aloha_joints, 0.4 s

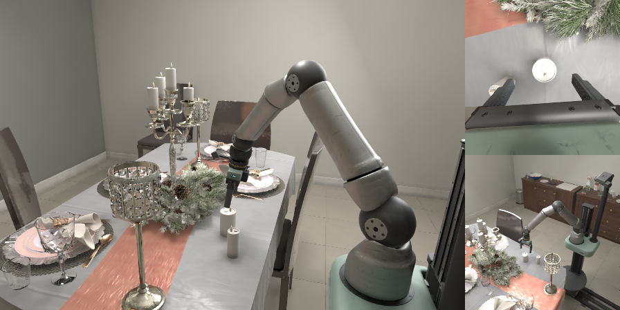R joints 32 36 -10 99 19 40 -57, 491 -335 155, 16 1 -99, 6 -100 0, 110. Torso joints 524. Base. Camera 209 733 680, 24 -92 -31, -97 -26 2
[0.558, 0.626, -0.171, 1.731, 0.337, 0.699, -1.001, 1.00, 0.524, 0.000, 0.000, 0.000]

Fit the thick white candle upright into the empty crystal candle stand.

[0.568, 0.658, -0.159, 1.728, 0.347, 0.664, -1.012, 1.00, 0.524, 0.000, 0.000, 0.000]
